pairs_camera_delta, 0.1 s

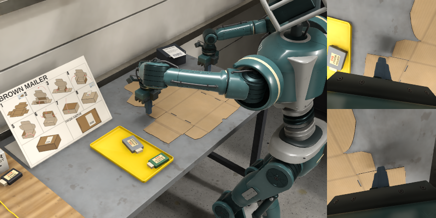R 217 -168 2073, 1 81 59, 66 -44 61, 0. L -63 8 1788, 1 81 59, 66 -45 60, 0. Base. Camera 1120, -1 -81 -59

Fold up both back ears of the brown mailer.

R: position x=-3 y=+11 z=+9 rotation rx=+0.0 ry=+0.0 rz=+0.1 grip=+1 | L: position x=+6 y=+16 z=+39 | base forward=+0 left=+0 turn_left=+0.0
